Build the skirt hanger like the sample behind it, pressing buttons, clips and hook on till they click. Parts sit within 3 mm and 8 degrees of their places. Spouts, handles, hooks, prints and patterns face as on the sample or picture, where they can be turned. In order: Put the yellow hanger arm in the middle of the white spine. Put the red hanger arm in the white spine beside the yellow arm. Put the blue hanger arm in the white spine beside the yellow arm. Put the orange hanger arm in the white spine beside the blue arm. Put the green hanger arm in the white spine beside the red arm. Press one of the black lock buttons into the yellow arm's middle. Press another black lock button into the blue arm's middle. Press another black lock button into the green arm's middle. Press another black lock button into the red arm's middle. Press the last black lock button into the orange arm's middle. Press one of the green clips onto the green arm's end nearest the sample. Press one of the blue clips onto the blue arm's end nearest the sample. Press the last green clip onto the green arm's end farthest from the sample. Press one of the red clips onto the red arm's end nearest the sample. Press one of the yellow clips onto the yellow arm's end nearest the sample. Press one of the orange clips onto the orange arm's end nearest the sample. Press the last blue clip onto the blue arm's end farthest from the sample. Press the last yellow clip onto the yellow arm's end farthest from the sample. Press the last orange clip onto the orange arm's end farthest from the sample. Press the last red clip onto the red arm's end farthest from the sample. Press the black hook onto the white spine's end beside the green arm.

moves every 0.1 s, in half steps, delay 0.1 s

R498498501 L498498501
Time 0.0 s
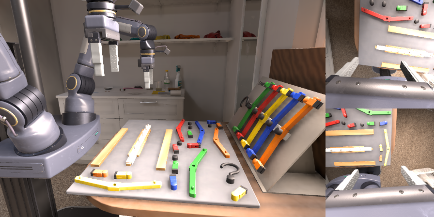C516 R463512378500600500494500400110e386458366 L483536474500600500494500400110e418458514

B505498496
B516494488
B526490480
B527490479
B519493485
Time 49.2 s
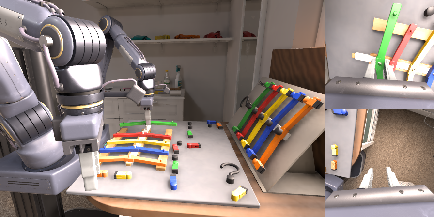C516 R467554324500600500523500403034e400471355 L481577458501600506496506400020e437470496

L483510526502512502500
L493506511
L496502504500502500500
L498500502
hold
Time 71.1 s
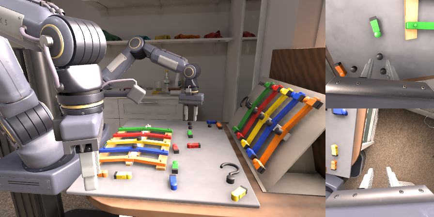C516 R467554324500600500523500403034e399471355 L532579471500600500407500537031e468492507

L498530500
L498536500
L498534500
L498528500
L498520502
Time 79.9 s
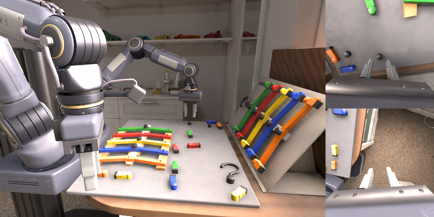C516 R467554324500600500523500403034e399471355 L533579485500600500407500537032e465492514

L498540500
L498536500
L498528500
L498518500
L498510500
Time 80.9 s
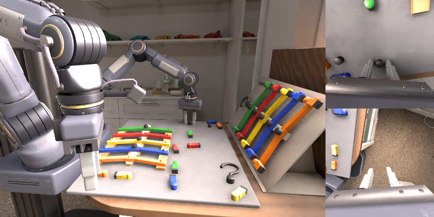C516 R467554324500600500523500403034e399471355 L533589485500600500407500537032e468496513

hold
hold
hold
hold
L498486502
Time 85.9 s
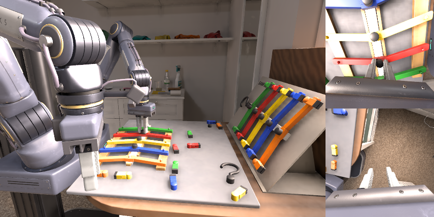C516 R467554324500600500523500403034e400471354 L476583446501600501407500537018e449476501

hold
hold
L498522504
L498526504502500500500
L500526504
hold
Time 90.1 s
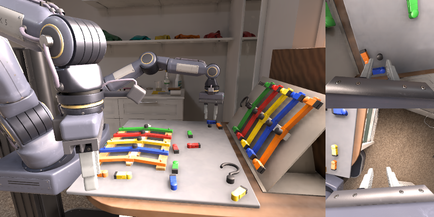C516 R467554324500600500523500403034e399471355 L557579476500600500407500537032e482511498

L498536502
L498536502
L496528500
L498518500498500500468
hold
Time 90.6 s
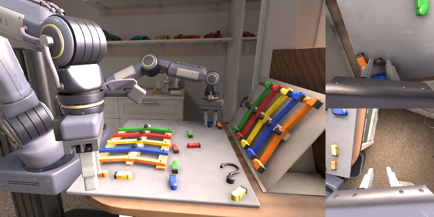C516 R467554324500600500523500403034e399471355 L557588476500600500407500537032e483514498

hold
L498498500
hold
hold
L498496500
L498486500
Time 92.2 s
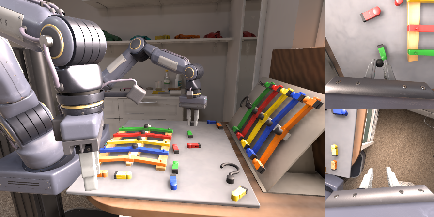C516 R467554324500600500523500403034e399471355 L529577450500600500407500537018e471494497

L412492422
L410494422
L412496424
L412498422500500500500
L410498420
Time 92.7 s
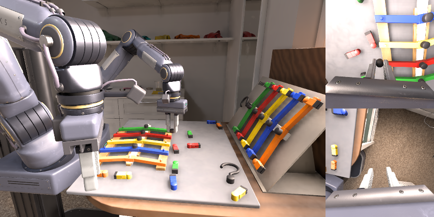C516 R467554324500600500523500403034e400471355 L505576428500600500407500537018e465487489

L410498420
L410500420
L412502424
L415504425
L428506438
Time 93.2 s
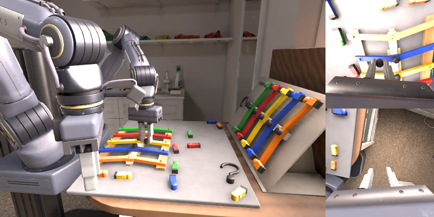C516 R467554324500600500523500403034e400471355 L481576406500600500407500537018e459484475

L442508450
L462508468
L478510482
L489506493
hold
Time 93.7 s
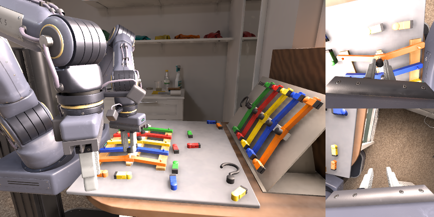C516 R467554324500600500523500403034e400471355 L470579396500600500407500537018e456485465

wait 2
L500500502
L500504502
L498508502
L498510502
L498508504
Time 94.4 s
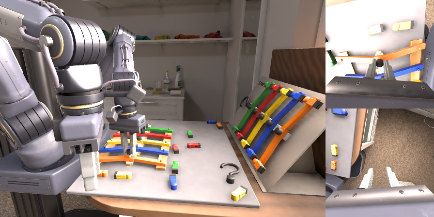C516 R467554324500600500523500403034e400471355 L470580396500600500407500537018e457485464

L498504504
L500500504500500500500
L502500500
hold
L498500498
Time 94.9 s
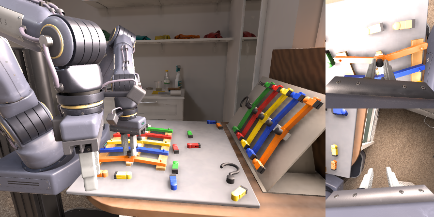C516 R467554324500600500523500403034e400471355 L470582396500600500407500537018e457486464

L496500500
L494500503
L496502504
L500504502
L500506502
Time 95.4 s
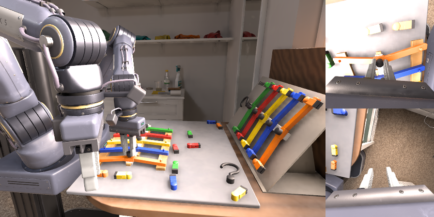C516 R467555324500600500523500403034e400471355 L470582396500600500407500537018e457486464

L500508502
L498510502
L498512502
L498518502
L498522502
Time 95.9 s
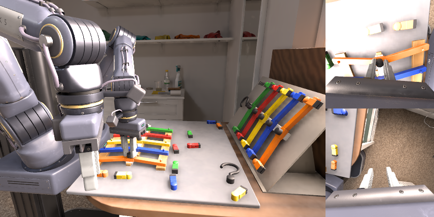C516 R467554324500600500523500403034e400471355 L470583396500600500407500537018e457486463

L500526502
L500528502
hold
hold
L498514502
L498502502502500500513
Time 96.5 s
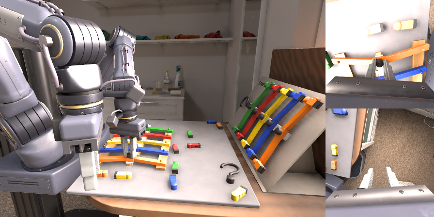C516 R467554324500600500523500403034e400471354 L470583396500600500407500537018e458486463

L498500502
L498500502500500500500
hold
L498498502
hold
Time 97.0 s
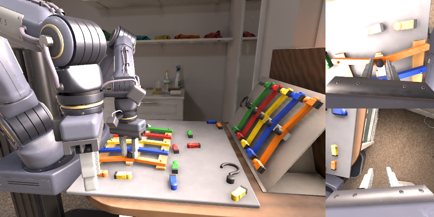C516 R467554324500600500523500403034e400471355 L470583396500600501407500537031e457486463

L498496500
L498484500
L502472504
L516470520500496500500
L535474540500492500500
L557482560500488500500
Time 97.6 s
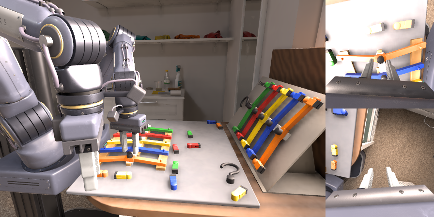C516 R467554324500600500523500403034e400471355 L472579397500600501407500536031e457485465

L573488574500486500500
L580492583500484500500
L582496585500482500500
L585498587500482498500
L585500587500482498500
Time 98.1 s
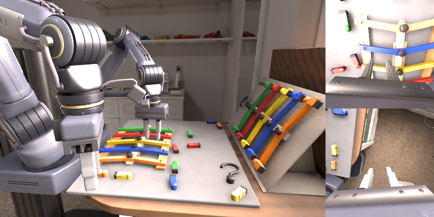C516 R467554324500600500523500403034e400471355 L491576417500600501403499523031e460483480

L582500585500482500500
L585502587500482500500
L584504585500484500500
L580506581500484498500
L566506569500486498500
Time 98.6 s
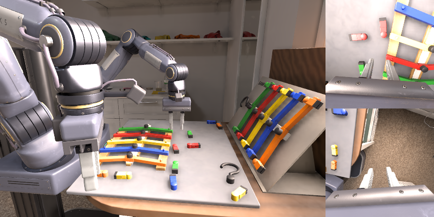C516 R467554324500600500523500403034e400471355 L515576440499600500400499506031e464486491

L555506556500488500500
L534506536500492500500
L521506524
L510502513500498498500
hold
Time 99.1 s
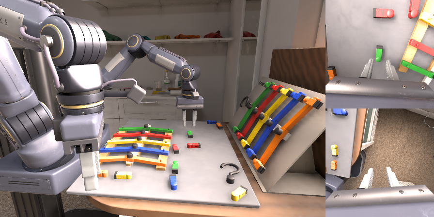C516 R467554324500600500523500403034e399471355 L528578453500600500400500497031e469491495

hold
hold
hold
L498516500
L498532500
L498538502
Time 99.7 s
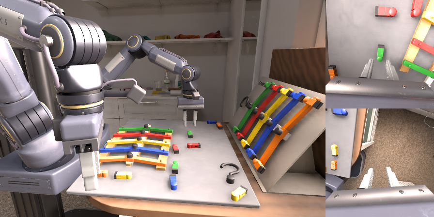C516 R467554324500600500523500403034e399471355 L528580453500600500400500497031e469491495

L498536502500502500500
L498528502
L498520502500500500500
hold
L498502500
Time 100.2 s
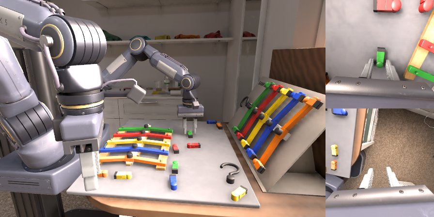C516 R467554324500600500523500403034e399471355 L528588453500600500400500498031e472494494

L498498500500500500468
hold
hold
hold
hold
hold
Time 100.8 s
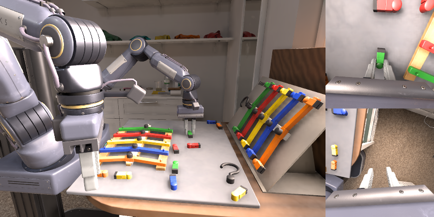C516 R467554324500600500523500403034e399471355 L528589453500600500400500497017e472495494

L498496502
L498486502
L496472500
L486458502500502500500
L470448504500506500500
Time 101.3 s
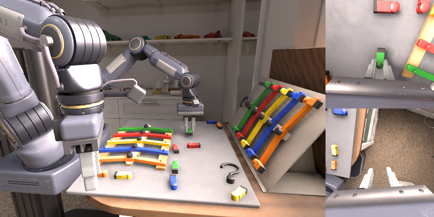C516 R467554324500600500523500403034e399471355 L528585453500600500400500498017e471493494

L438452505500512500500
L412464506500516500500
L410482507500516500500
L426500507500514500500
L452514506500510502500
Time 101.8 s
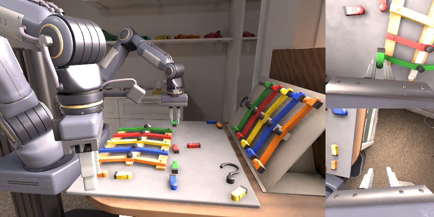C516 R467554324500600500523500403034e399471355 L510576454501600500400501509017e458482500

L474516503
L488510501
hold
hold
L500498502
L500500502
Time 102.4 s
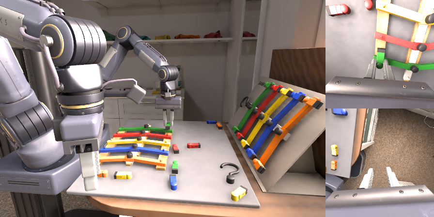C516 R467554324500600500523500403034e400471355 L505579455500600500401500513017e456481501

L500504500
L500508500
L500510500
L500510502
L498506502
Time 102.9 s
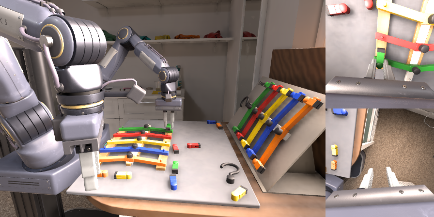C516 R467554324500600500523500403034e400471355 L505581454500600500401500513017e457481501

L498502504
L500500502
L502500500
L498500498
L496500496500502498500
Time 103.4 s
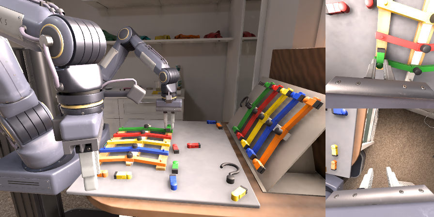C516 R467554324500600500523500403034e400471355 L505582455499600501401499512017e458482501

L496500500
L496500504
L498502504
L500506502
L500508500
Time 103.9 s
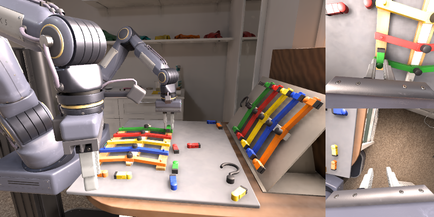C516 R467554324500600500523500403034e400471355 L505582454500600501401500513017e457482501

L498510500
L498510500
L498514500e510510503
L498520502
L498522502500500500500
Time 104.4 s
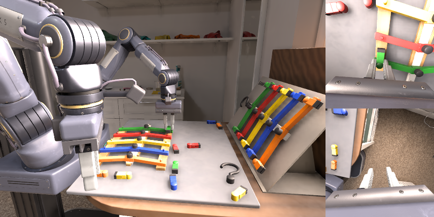C516 R467554324500600500523500403034e400471355 L505583454500600501401500513017e459482501

hold
hold
L498510500
L498502500500500500514
L498500500
hold
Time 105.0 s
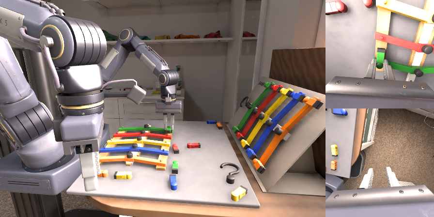C516 R468555324500600500523500403034e400471354 L505583454500600501401500513017e459483501

hold
L498496502
L498484502
L500468502500498500500
L507454505500492500500
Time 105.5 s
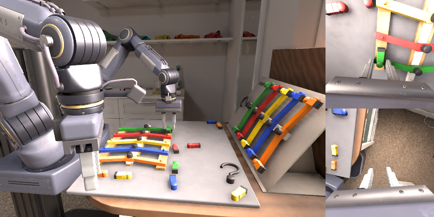C516 R467554324500600500523500403034e399471355 L505582455500600501401500513031e458482501

L518444514500484500500
L542444529500464500500
L568448544500442498500
L579466551500432498500
L583480555500428500500
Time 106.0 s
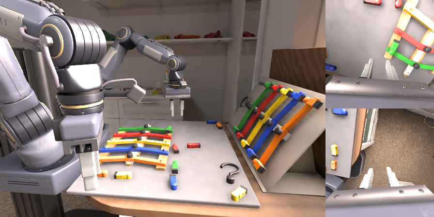C516 R467554324500600500523500403034e400471355 L516568461500600501402500480031e456480503

L585490556500424500500
L587498556500424498500
L583506555500426498500
L585512556500426498500
L585522554500428498500
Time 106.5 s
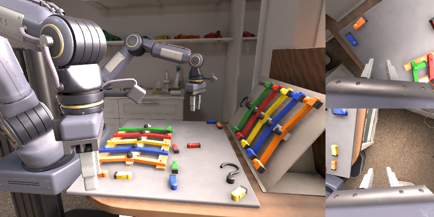C516 R467554324500600500523500403034e399471355 L540567476499600501439500421031e466489499

L579530551500432498500
L566536545500442498500
L550538534500456498500
L528532519500474498500
L511524511500488500500
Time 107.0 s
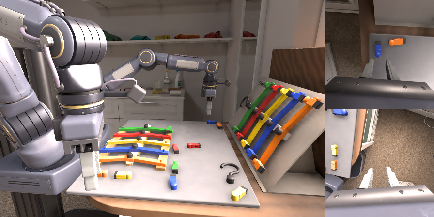C516 R468554324500600500523500403034e399471355 L558576488500600500487500401031e480507496

L502512504
hold
L498498500500500498500
hold
hold
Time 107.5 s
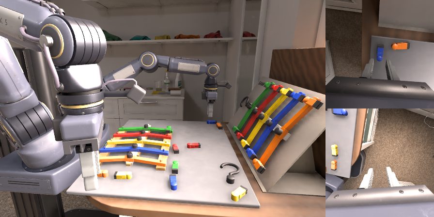C516 R467554324500600500523500403034e399471355 L559579488500600500491500400031e481510496

hold
hold
L498516502
L498532502
L498540502
L498536500
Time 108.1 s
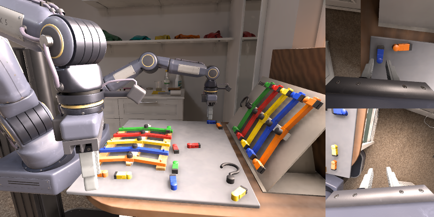C516 R467554324500600500523500403034e399471355 L559583488500600500490500400031e482511496

L498528500
L498518500500500500469
L498508500
hold
hold
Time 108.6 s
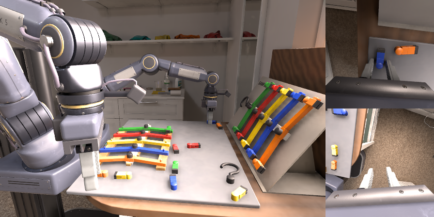C516 R467554324500600500523500403034e399471355 L559589488500600500490500400031e483513497

hold
hold
hold
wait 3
L498496502
L498486502
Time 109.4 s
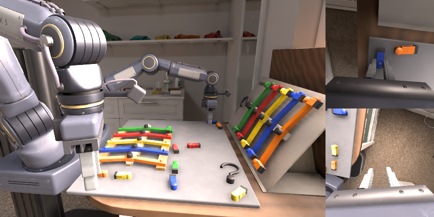C516 R467554324500600500523500403034e399471355 L559589488500600500490500400017e483513497

L496472498500502500500
L486464482500510500500
L471464463500520500500
L455468441500532500500
L443474424500542500500
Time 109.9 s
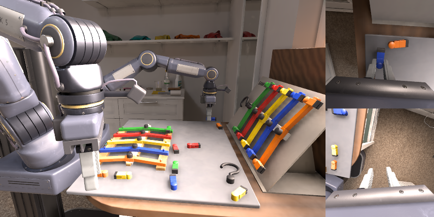C516 R467554324500600500523500403034e399471355 L556582484500600500483500402017e480507496

L433480411500548500500
L431484407500550500500
L430486405500552500500
L431488407500552500500
L431492407500552502500
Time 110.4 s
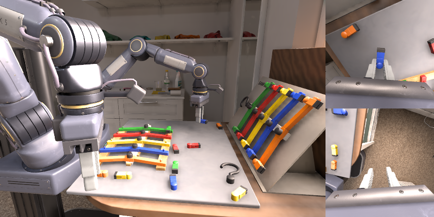C516 R467554324500600500523500403034e399471355 L539577460501600501442501419017e471493491

L431494407500552502500
L430494403498552500500
L431496407498550500500
L431498407500550500500
L429500406500552500500e498502466
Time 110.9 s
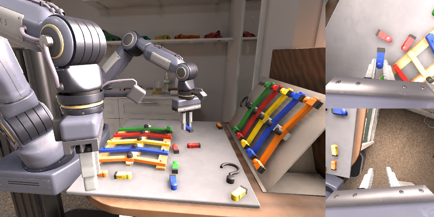C516 R467554324500600500523500403034e399471355 L521576435500600500410500456017e466488483

L433502409498550500500
L435504413498548502500
L443506426500542500500
L455506443500532500500
L470508463498522500500
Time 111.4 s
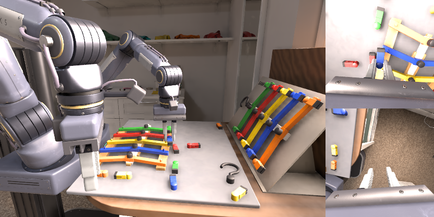C516 R467555324500600500523500403034e400471355 L503577410500600500400500501017e465489472

L483510478498514500500
L493506491
hold
L498498502
hold
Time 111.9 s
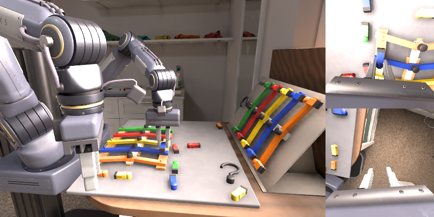C516 R467554324500600500523500403034e400471355 L499579404500600500401500512017e465491469

L498500502
L498504502
L498506504502500500500
L500508504
L500510502
L498508502
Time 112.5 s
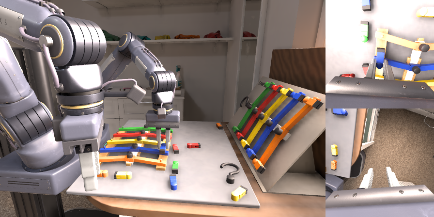C516 R467554324500600500523500403034e399471355 L499581404500600501401500512017e465491468

L498502504
hold
L500498500
hold
L496500498
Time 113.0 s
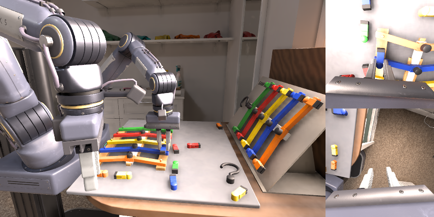C516 R467554324500600500523500403034e399471355 L499582404500600501401500512017e466492468

L494500501
L496500504
L499502506
L500506504
L500508500
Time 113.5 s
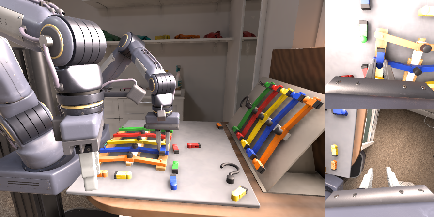C516 R467554324500600500523500403034e399471355 L499582404500600501401500512017e466492468

L500510500
L498510502
L498514502
L498520502
L498524502
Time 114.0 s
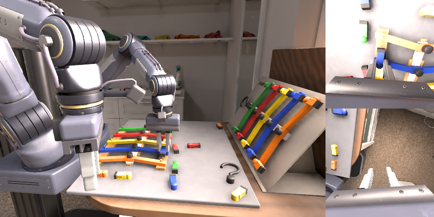C516 R467554324500600500523500403034e400471355 L499583404500600500401500512017e466492468

L498524502
L498524502
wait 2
L498512502
L498502500500500500514
L498500500
hold
